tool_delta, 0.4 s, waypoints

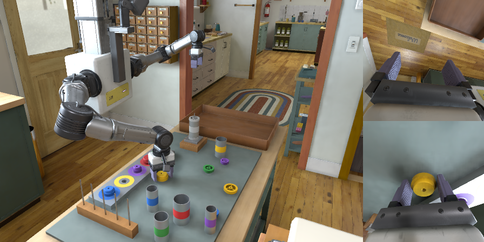R -77 657 951, 0 100 0, -91 0 -42, 58. L 99 377 1756, 0 100 0, -36 0 -93, 94. Base. Camera 1513, 0 40 92, 100 0 0

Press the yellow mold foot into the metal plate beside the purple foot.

R500500501500500500483 L500500500 B500500500
